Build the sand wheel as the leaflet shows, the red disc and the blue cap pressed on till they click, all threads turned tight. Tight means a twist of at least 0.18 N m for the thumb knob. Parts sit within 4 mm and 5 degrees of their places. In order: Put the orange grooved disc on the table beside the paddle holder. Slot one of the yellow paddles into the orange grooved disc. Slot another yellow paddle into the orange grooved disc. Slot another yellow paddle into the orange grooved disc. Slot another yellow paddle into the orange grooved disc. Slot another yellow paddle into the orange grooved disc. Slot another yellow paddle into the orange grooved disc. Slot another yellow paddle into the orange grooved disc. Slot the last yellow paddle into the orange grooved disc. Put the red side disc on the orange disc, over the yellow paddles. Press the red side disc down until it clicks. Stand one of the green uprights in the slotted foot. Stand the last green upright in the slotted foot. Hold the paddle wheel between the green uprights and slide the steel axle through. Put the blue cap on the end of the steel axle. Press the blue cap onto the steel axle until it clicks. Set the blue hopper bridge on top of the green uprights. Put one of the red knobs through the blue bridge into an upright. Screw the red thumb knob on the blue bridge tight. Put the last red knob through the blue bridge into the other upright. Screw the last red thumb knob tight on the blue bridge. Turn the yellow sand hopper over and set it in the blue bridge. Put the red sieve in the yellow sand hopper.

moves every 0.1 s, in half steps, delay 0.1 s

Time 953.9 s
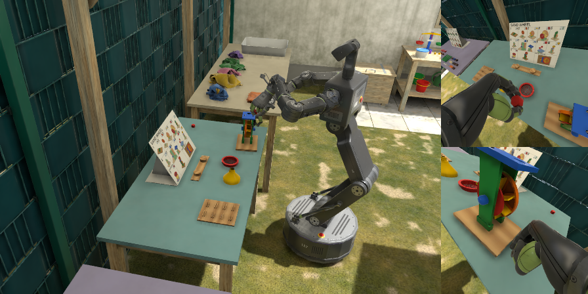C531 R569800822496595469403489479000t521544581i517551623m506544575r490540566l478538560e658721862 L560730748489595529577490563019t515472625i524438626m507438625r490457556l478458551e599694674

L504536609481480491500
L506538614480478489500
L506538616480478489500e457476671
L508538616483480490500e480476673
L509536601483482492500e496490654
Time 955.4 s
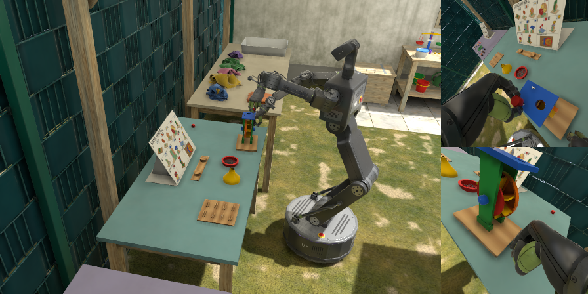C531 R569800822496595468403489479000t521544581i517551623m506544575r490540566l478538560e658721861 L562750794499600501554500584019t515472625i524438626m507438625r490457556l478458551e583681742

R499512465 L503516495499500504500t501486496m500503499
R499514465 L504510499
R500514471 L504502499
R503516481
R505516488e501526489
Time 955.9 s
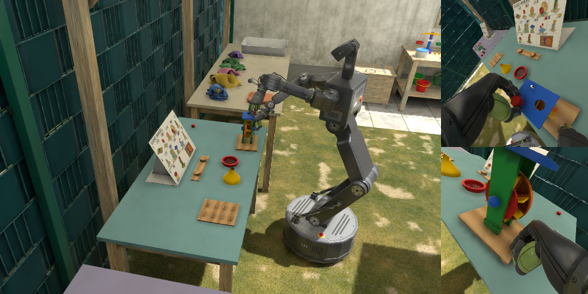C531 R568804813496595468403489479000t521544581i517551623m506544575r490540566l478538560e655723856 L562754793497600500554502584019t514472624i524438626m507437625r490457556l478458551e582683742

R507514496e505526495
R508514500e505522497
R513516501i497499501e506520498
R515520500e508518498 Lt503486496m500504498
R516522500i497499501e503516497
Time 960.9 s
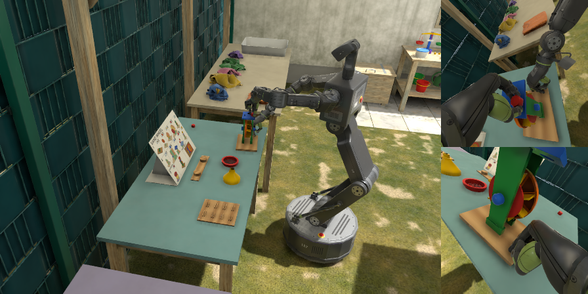C531 R568806812494595468403487479000t521544581i518542622m506544575r490540566l478538560e656727855 L561756793500600500525500403018t515472624i523438626m506438626r490457556l478458551e584688699

L504498501500558500500
L504498501500560500500
L504498501500564500500e487520530
L502496501500568500500
Ri500496498 L502496501501570502500
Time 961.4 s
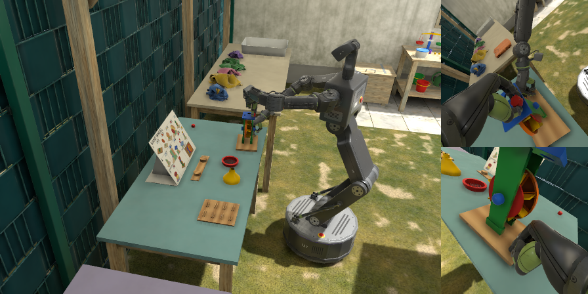C531 R568806812494595468403487479000t521544581i518543622m506544575r490540566l478538560e656727855 L562757793500600500469500405018t514472624i523438626m506438626r490457556l478458551e582695703

Ri500495498 L502498501501570502500
L502498501498566501500t500488497i499508498m500504499e487510561
Ri501494497 L504498501498552501500t500497500i500502500m500501500
Ri502493497 L502498501499534502500t500502500i500499500m500499500
L502498499499516502500t500503500i499496500m500496500
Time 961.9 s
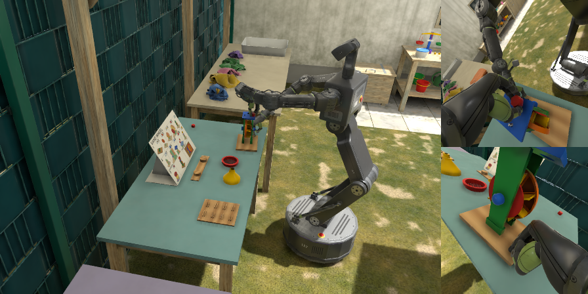C531 R568806812494595468403487479000t521544581i518542622m506544575r490540566l478538560e656727855 L562757793500600501423500436020t515473625i524437626m506438626r490457556l478458551e579699717

Ri502493497 L502498499500500500500t500506499i500491499m500492499r500500501l500500501
L502496501500482500500t500508499i500489499m500489499r500503503l500501504
L502496499498464501500t500504500i500493499m500493499r500503504l500501503e504492470
L501498498498442501500t500501500i500498500r500500505l501502505
L502498499500426500500t500498500r500500504l500500503
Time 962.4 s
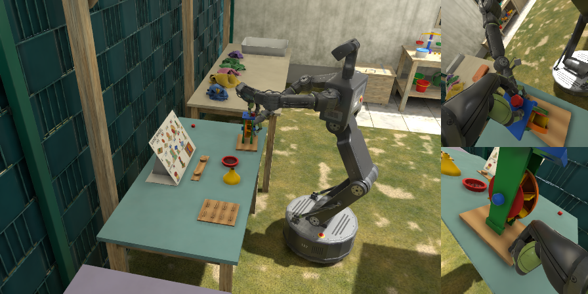C531 R568806812494595468403487479000t521544581i518541622m506544575r490540566l478538560e656727855 L561756793499600500434499425038t515480624i523427625m506427625r490460559l478459554e579698715

Ri501494497 L502496499501418502500m501501500l500500503e518478437
L502496499501418502500i500501500r500500502l500500502
Ri501495497 L504496501500424500500r500500502
Ri500494497 L505498503500428500500r500500502l501500501e513466478
L502500501500432500500r500500502l501500501
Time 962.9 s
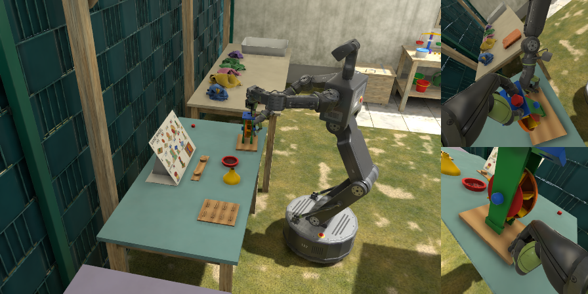C531 R568806812494595468403487479000t521544581i519542622m506544575r490540566l478538560e656727855 L561756793499600499501499400035t515479624i523428626m507428625r490459564l478460558e583693700

Ri500495497 L502498501500434500500e505484495
Ri500494497 L502498501500434500500r500501501l500501501
Ri502492496 L502498501500432500500l500501501
L501498504500430500500
L501496504501424502500
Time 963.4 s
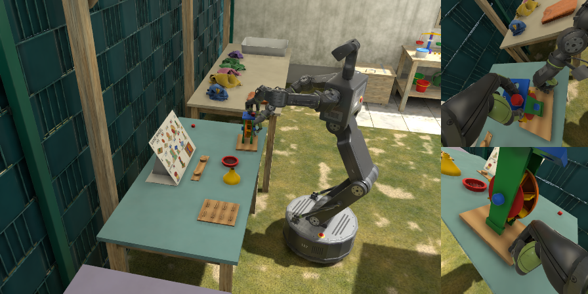C531 R568806812494595469403487479000t521544581i518542622m506544575r490540566l478538560e656727855 L562756793500600499560500420035t515479624i523428626m507428625r490460566l478461560e584687699

L503498503501416502500
Ri502493497 L503498503501408502500e484486573
L503498503500400500500
Ri501495497 L501496504500398500500e490490600
Ri500497498 L501500504500396500500
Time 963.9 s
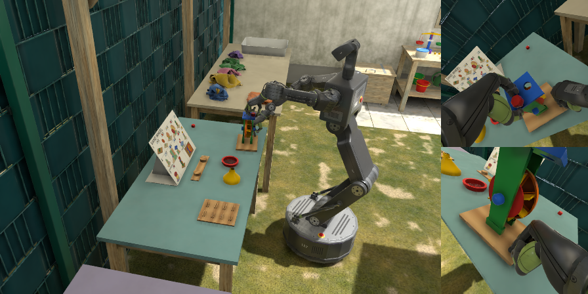C531 R568806812495595469403487479000t521544580i518542622m506544575r490540566l478538560e656727855 L562756793499600501600501491035t515479624i523428626m507428625r490460566l478461560e581685715

Ri500496497 L501500502500396500500e501494595
Ri499498499 L502498501499400498500
L504498501498406499500e506508575
Ri499497499 L504500501498426499500
Ri500497498 L502498501500450500500
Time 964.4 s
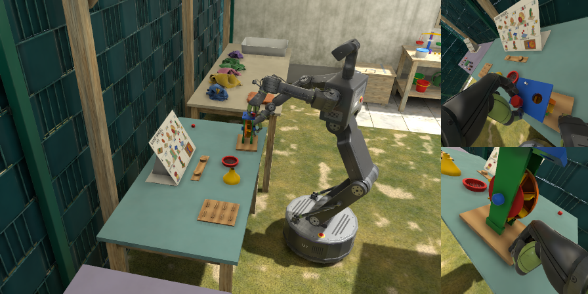C531 R568806812495595468403487479000t521544581i518542622m506544575r490540566l478538560e656727855 L562756793499600500568500573035t515479624i523428626m507428625r490460566l478461560e581685739

L502498501500472500500
hold
hold
L502498501500500500500
hold
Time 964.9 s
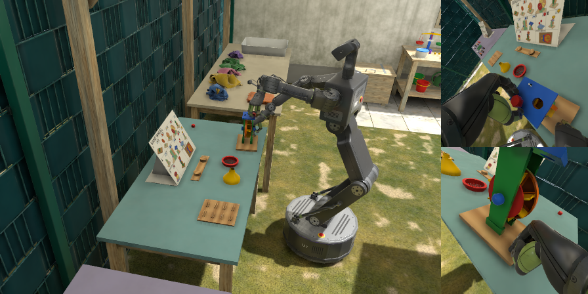C531 R568806812495595469403487479000t521544581i518542622m506544575r490540566l478538560e656727855 L562756794500600500554500584035t515479624i523428626m507428625r490460566l478461560e581687743

Ri500496498 Lt500499501i500503500m500502501
Lt500496501i500506500m500504501
Ri500495498 Lt500496500m500505500
Ri501495498 Lt500494500i500506500m500506500
Ri501494497 Lt500494500i500506500m500506500
Ri502493497 Li500506500m500506500
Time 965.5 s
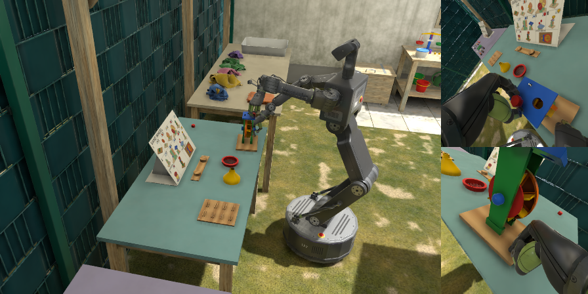C531 R568806812494595469403487479000t521544581i518542622m506544575r490540566l478538560e656727855 L562756794500600500554500584026t515475624i523434626m507433625r490460566l478461560e581687743

Lt500498499i500502499m500502499
Lt501491497i499504498m499503498r500499499l501500499
Lt501484495i499506497m499506497r500500497l501500497
Lt502481495i499509498m499508497
Lt502483495r500500497l501500497
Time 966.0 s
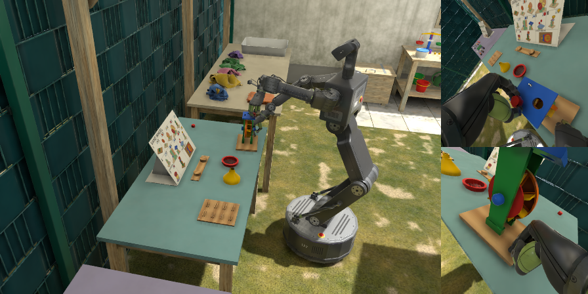C531 R568806812494595468403487479000t521544581i518541622m506544575r490540566l478538560e656727855 L562756794500600500554500584020t515472624i524436625m506436625r490460565l479461559e581687743

Ri501494497 L502496501500510500500i499509497r500500497l501499497
Ri501495497 L502498501500526500500
L502498499501548502500i498509497r500500497l500500498
Ri500494497 L502496499500568500500t500484495r500499497l500500498e498480455
Ri502492496 L502498499500582500500
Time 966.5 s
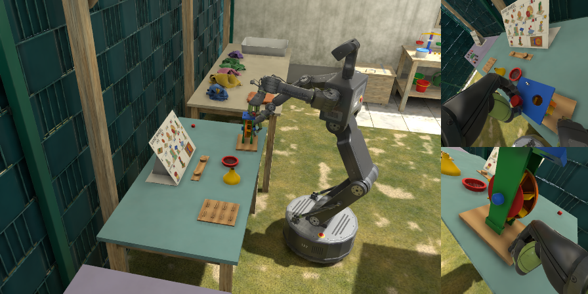C531 R568806812494595468403487479000t521544581i519542622m506544575r490540566l478538560e656727855 L562756794499600500569500572019t516471624i524436625m506437625r490460560l479460554e581686740

L502498499500590500500
Ri500494497 L502498499500596500500i499510497r500499498l500499498e500494415
L502498499500598500500
L504498501500598500500
L502498501500596500500r499499499l500499499e511512410
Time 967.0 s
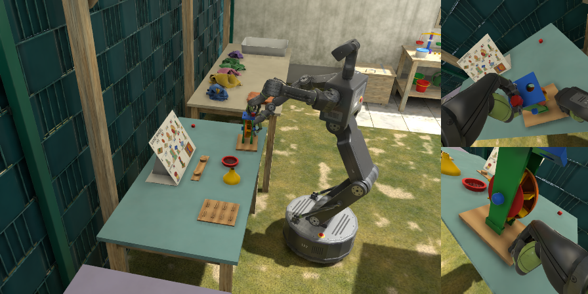C531 R568807812494595469403487479000t521544581i519541622m506544575r490540566l478538560e656727855 L562756793499600500600501495019t516471624i524436625m506437625r490459557l479460552e581683720

Ri500495498 L500498500500588500500
Ri500494497 L500498500502578499500
Ri499495497 L500498500501568498500
Ri498497498 L502498499499558498500
Ri499496498 L500498500500554500500e504516478
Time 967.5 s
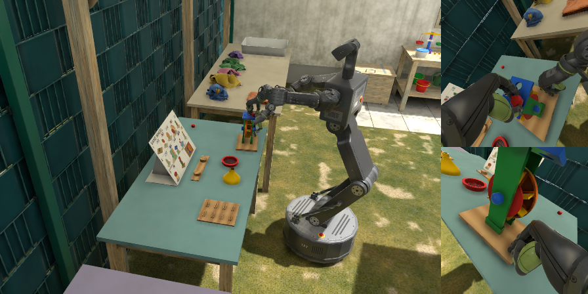C531 R568807813494595469403487479000t521544581i520541622m506544575r490540566l478538560e656727855 L562756793499600500567500425019t516471624i524436625m506437625r490458556l478459551e584687701

Ri497499499 L500498500500552500500
Ri500497499 L500498500500552500500t499484495r500499500
L502498501500552500500
Ri500498499 L502498501500554500500
L502498501500556500500
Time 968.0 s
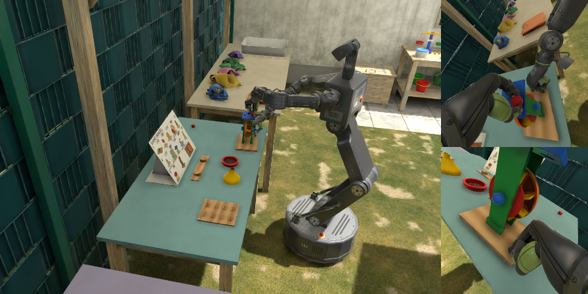C531 R568807812495595469403488479000t521544580i518540622m506544575r490540566l478538560e656727855 L562756793499600500524500403019t515471624i524436625m506437625r490457556l478459551e584690698

Rt500501500i499499499 L501498502500558500500
Ri498500499 L501498502500560500500
L502498501500564500500
Ri498501500 L502498501500568500500e487514543
Ri497502500 L501498502500570500500
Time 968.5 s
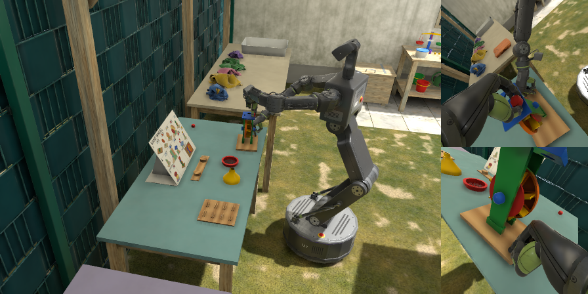C531 R569807812495595469403488479000t521542581i518541622m506544575r490540566l478538560e656727855 L562756793500600500469500405019t515471624i524436625m506437625r490457556l478459551e582697704

Ri497503500 L501496502501572502500t499486496i498509497m500506497
Ri497503501 L502496501501560502500t499494499i499504499m500503499
Ri496504501 L502498501500542500500t500501500i500499500m500499500e493502543
Ri496505501 L502498501500524500500t500502500i501497500m500497500
Lt500504500i500495500m500495500
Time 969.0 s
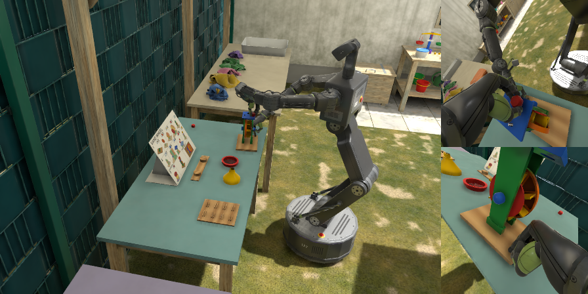C531 R569807812495595469403488479000t521542581i518541622m506544575r490540566l478538560e656727855 L562756793500600501423500436021t515472624i524436625m506436625r490457556l478459551e579700717

Ri495506502 L500498500498490501500t500506500i500493500m500492500r500502502l500501502
Ri495507502 L500500500498474501500t500505500r500501504l501502505
Ri495507502 L502500499498452501500t500503500r500503505l500501504
Ri494509502 L502500499500432500500r500501506l501502503e513488439
Ri493512503 L502498499500420500500m501500500l500501504
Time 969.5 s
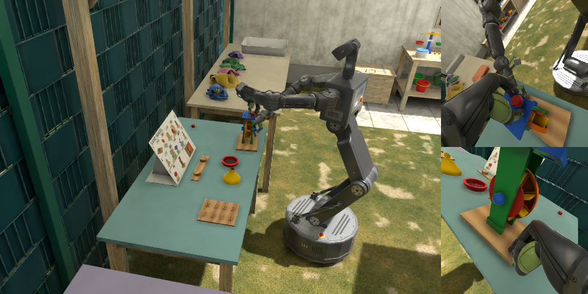C531 R569806812495595469403488479000t521544581i518542622m506544575r490540566l478538560e656727855 L562756793499600500434499425035t515478624i524428625m506428625r490459560l478460555e579699713

Ri492513503 L502498499500418500500r500499503
Ri492513504 L502496501501422502500r500500502l500499503e516472458
Ri491515504 L503498503500426500500r500500502l501500502
Ri491515504 L501498502500430500500l501500501
Ri492512503 L501500502500434500500
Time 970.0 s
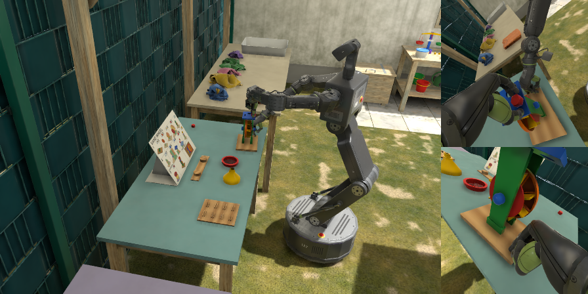C531 R569806812495595469403488479000t521544580i518544623m506544575r490540566l478538560e656727855 L562756793499600500501500400036t515479624i524428625m507428625r490460565l478461559e583692700

Ri492512503 L501500502500436500500e503488497
L502500501500434500500
Ri493511503 L501498502500430500500
Ri493511503 L499496502501426502500
Ri493510503 L499498504501422502500
